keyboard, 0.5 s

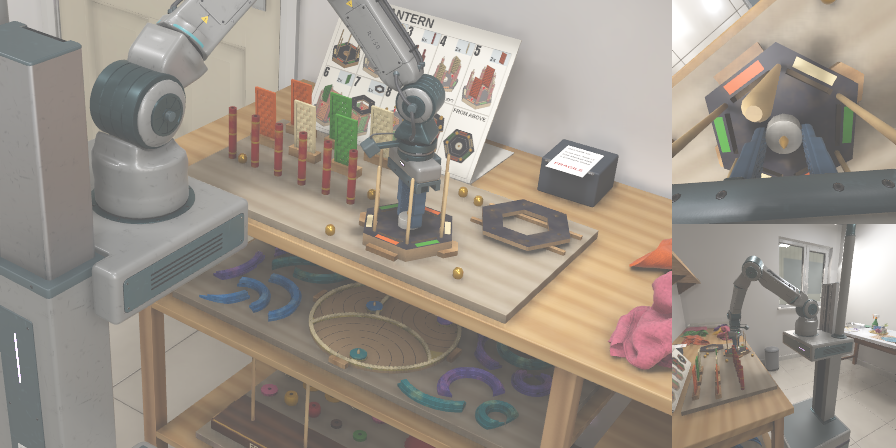R 179 965 1737, 0 100 0, -41 0 91, 36. Base. Camera 1027, 2 50 87, 100 -5 0

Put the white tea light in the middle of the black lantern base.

> f7 x6
